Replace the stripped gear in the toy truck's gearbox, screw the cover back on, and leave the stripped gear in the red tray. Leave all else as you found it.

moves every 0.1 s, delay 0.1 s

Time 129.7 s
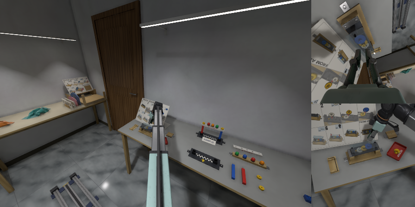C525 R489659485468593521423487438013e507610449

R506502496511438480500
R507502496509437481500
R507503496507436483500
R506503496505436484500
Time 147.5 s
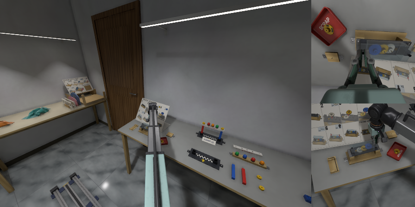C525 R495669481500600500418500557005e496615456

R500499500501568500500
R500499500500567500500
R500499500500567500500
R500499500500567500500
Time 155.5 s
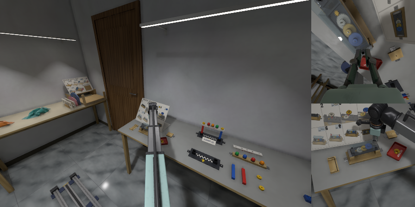C525 R495668481500600500587500549016e496614457

R500501500500433500500
R500501500500432500500
R500500500500432500500
R500500500500432500500
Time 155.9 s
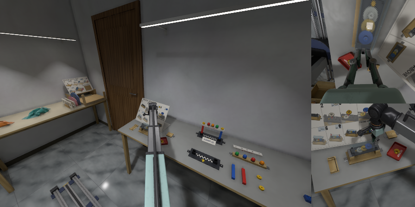C525 R495669481500600500513500599013e496615456

R500500500500433500500
R500500500500433500500
R500500500500433500500
R500500500500432500500
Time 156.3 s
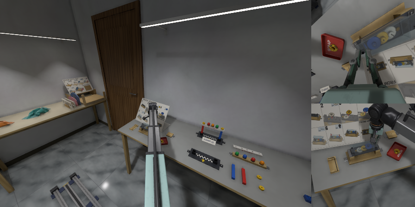C525 R495668481500600500436500577013e496615456

R500500500500432500500
R500500500500432500500
R500500500500433499500
R500500500500433499500
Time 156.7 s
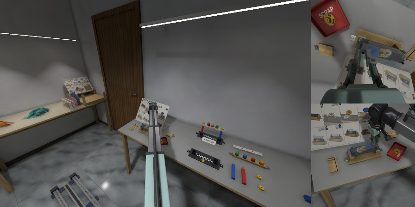C525 R495668481500600500400500504013e496614456

R500500500500433499500
R500500500499432500500
R500500500499432500500
R500500500500433500500
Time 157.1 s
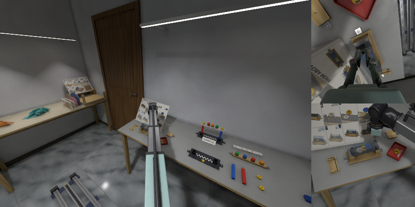C525 R495668481500600500422500437013e496614456

R500500500500433500500
R500500500500433500500
R500500500500432500500
R500500500500432500500
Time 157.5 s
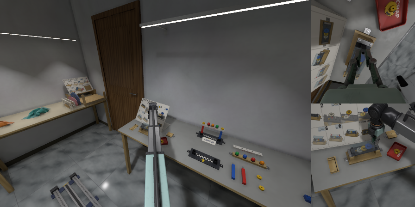C525 R495668481500600500504500400013e496614457

R500500500500432500500
R500500500500433500500
R500500500500433500500
R500500500500436500500
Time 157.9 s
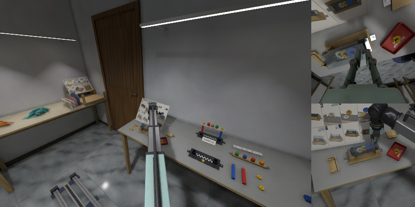C525 R495668481500600500569500428013e496614457

R500500500500455500500
R500500500500481500487
R500500500500517500500
R500500500500544500500
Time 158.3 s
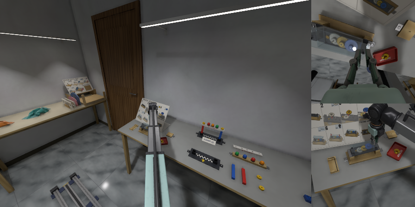C525 R495668481500600500598500478013e496614457

R500500500500561500500
R500500500500566500500
R500500500500567500500
R500500500500567500500
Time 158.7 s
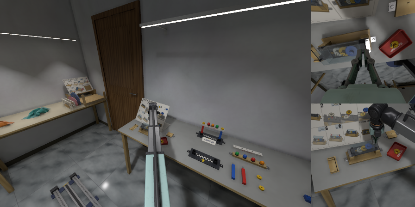C525 R495668481500600500558500419005e496615457

R500500500500568500500
R500500500500568500500
R500500500500568500500
R500500500500567500500
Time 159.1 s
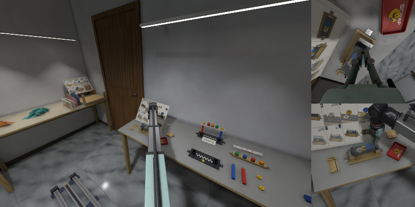C525 R495669481500600500490500401005e496615457

R500500500500567500500
R500500500500567500500
R500500500500568500500
R500500500500568500500
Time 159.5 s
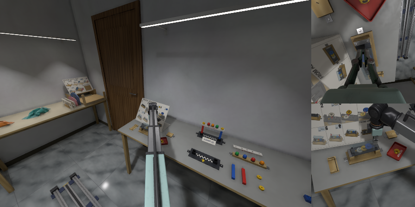C525 R495669481500600500414500449005e496615456

R500500500500568500500
R500500500500567500500
R500499500500567500500
R500499500500567500500
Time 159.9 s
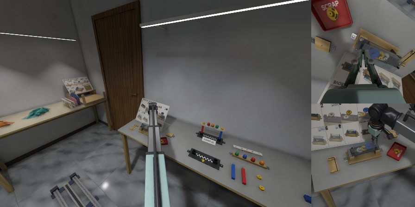C525 R495669481500600500404500529005e496615456

R500499500500568500500
R500499500500568500500
R500499500500568500500
R500499500500567500500
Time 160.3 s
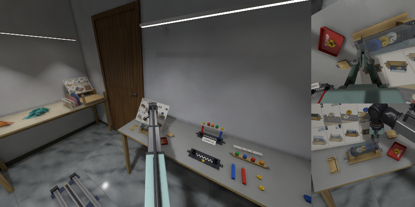C525 R495669481500600500457500590005e496615456

R500499500500567500500
R500499500500567499500
R500499500500568499500
R500499500500568500500
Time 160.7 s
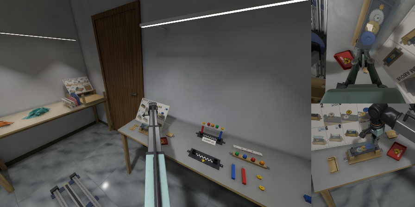C525 R495669481500600500527500596005e496615456

R500499500501568500500
R500499500501564500500
R500499500500544500500
R500499500500522500500
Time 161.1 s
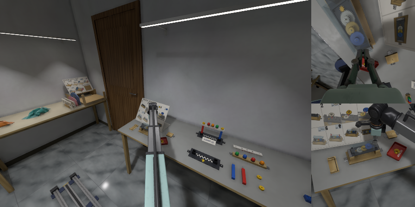C525 R495669481500600500593500538005e496615456

hold
hold
hold
R500499500500477500510
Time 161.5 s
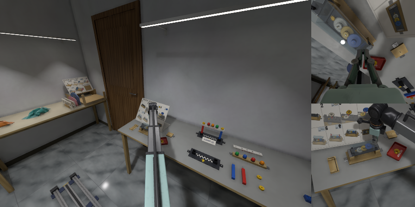C525 R495669481500600500596500528005e496615456

R500499500500454500507
R500499500500437500500
R500500500500434500500
R500501500500433500500
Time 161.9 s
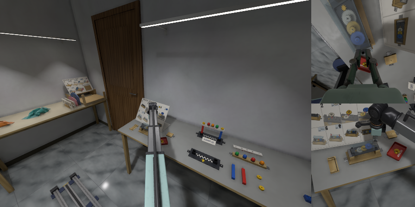C525 R495668481500600500576500566013e496614456

R500501500500433500500
R500500500500432500500
R500500500500432500500
R500500500500432500500
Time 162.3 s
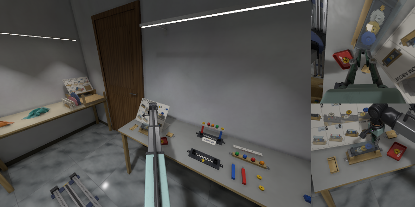C525 R495669481500600500503500600013e496615456

R500500500500433499500
R500500500500433499500
R500500500500433500500
R500500500500432500500
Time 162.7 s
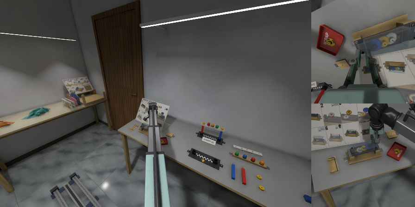C525 R495668481500600500428500570013e496615456

R500500500500432500500
R500500500500432500500
R500500500500433500500
R500500500500433500500
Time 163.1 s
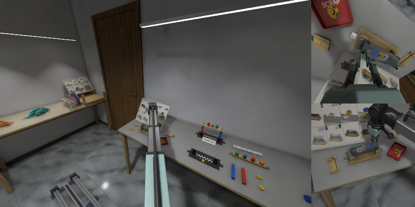C525 R495668481500600500401500484013e496614456

R500500500500433499500
R500500500500433499500
R500500500500432500500
R500500500500432500500
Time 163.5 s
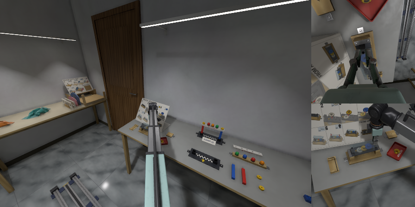C525 R495668481500600500436500423013e496614456

R500500500500432500500
R500500500500433500500
R500500500500433500500
R500500500500433500500
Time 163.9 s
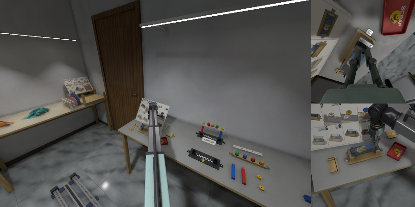C525 R495668481500600500524500403013e496614457

R500500500500432500500
R500500500500432500500
R500500500500436500500
R500500500500456500500
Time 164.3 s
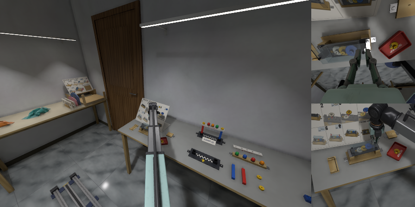C525 R495668481500600500583500444013e496614457

R500500500500482500487
R500500500500517500500
R500500500500544500500
R500500500500561500500
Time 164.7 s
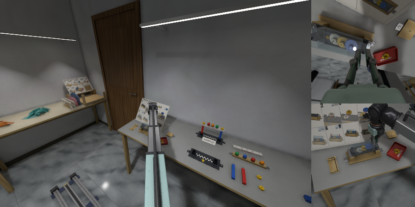C525 R495668481500600500596500472010e496614457

R500500500500567500500
R500500500500568500500
R500500500500568500500
R500500500500568500500
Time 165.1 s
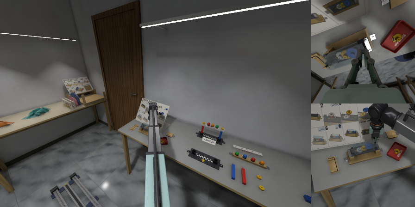C525 R495669481500600500539500408005e496615456

R500500500500568500500
R500500500500568500500
R499500500500567500500
R499500500500563500500
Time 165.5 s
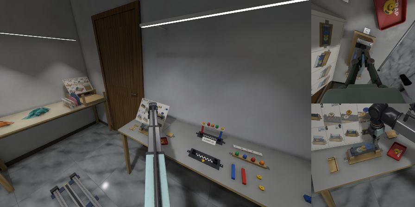C525 R495669481500600500468500405005e496615456

R500500500500559500500
R500500500500555500500
R500499500500554500500
R500499500500554500500
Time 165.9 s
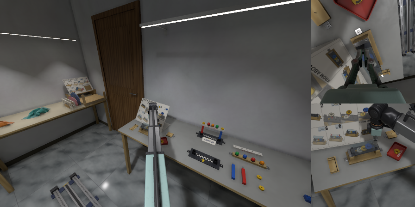C525 R495669481500600500412500452005e496615456

R500499501500554500500
R500499501500553500500
R500499501500553500500
R500499500500554500500
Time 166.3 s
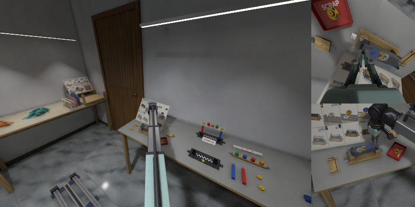C525 R495669481500600500401500516005e496615456

R500499500501554500500
R500499500501554500500
R500499500501553500500
R500499500500554500500
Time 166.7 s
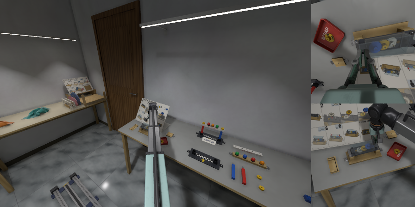C525 R495669481500600500432500573005e496615456

R500499500500554500500
R500499500500554500500
R500499500500552500500
R500500500500498500500
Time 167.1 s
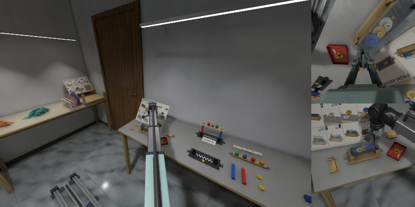C525 R495669481500600500491500600005e496615456

hold
hold
hold
hold
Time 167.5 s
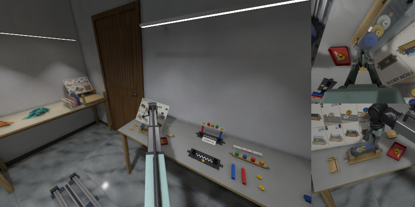C525 R495669481500600500489500599005e496615456

R500500500500500500510
R500500500500500500507
hold
hold
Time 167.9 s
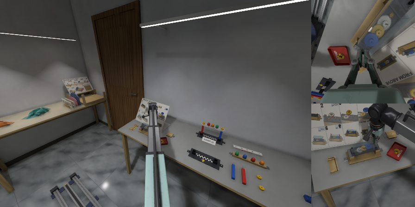C525 R495669481500600500489500599010e496615457

hold
R500499500500495500500
R500497500500487500500
R500493500500473500500
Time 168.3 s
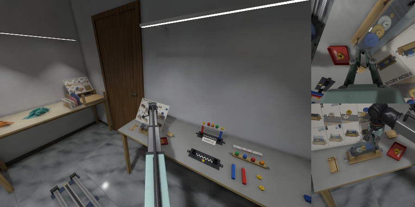C525 R495668481500600500486500599013e496615456

R500489500500458500500
R498487501500446500500
R496487502500440500500
R493490504500437500500
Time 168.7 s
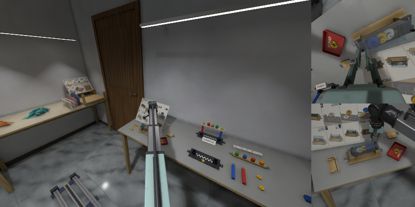C525 R495665481500600500439500579013e496612457

R489493507499436500500
R486497509499436500500
R484499511500436500500
R484500511500436500500
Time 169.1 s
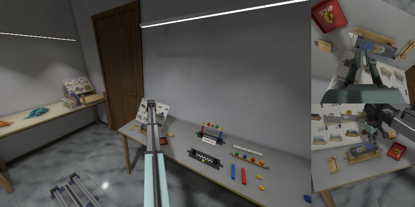C525 R490662484500600500400500503013e492609460

R484499511500436500500
R483499511500436500500
R483499511500436500500
R483500511500436500500
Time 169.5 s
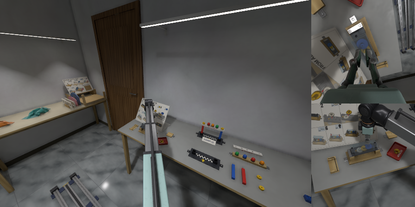C525 R485662488500600500421500439013e488609463

R484500511500436500500
R484500510500436500500
R483499510500436500500
R483499511500436500500
